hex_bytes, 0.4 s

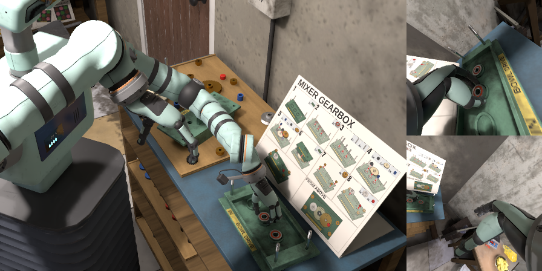R -63 536 589, 0 100 0, 93 0 -37, 81, tips 13 -10 103, 18 89 104, 3 90 105. L 160 977 800, 1 100 1, -74 0 67, 28, tips 13 -18 105, 20 -58 105, 5 -59 106. Base. Camera 1848, 0 65 76, 100 0 0

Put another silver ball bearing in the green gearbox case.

8008008008008008000008008008008008008008008008007EF7FD7568008008008737FF8508038017C38008007CD801800800800
